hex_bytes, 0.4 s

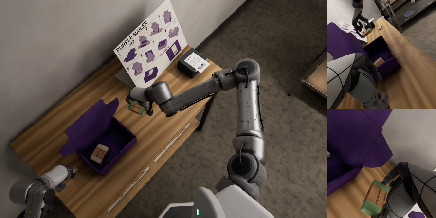R -97 1180 578, -1 100 1, -89 -1 45, 50, tips 11 6 134, 16 96 136, 7 49 67, -11 47 60. L -369 1186 228, 0 100 0, -59 0 -81, 17, tips 16 -27 122, 18 -74 123, 7 -47 80, -11 -44 71. Base. Camera 1303, 2 90 43, 100 -2 0

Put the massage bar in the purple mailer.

C1384187480B7F67EEA9A8008008008008008008008008008008008007FB7FF803800800800D4E800800800800800800800800800800800800800800800
